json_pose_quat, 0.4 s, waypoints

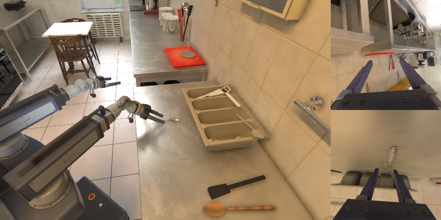R 632 -271 894, 58 -57 -58, 70 71 0, 42. L 694 171 951, 94 0 -34, 0 100 0, 80. Camera 34 -712 1604, 62 43 -66, 58 -82 1
{"right": {"position": [0.632, -0.271, 0.894], "rotation": [0.424, 0.338, 0.822, -0.174], "gripper": 0.042}, "left": {"position": [0.694, 0.171, 0.951], "rotation": [0.573, -0.001, 0.819, 0.000], "gripper": 0.080}}

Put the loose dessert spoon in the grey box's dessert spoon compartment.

{"right": {"position": [0.627, -0.255, 0.876], "rotation": [0.384, 0.338, 0.846, -0.153], "gripper": 0.034}}
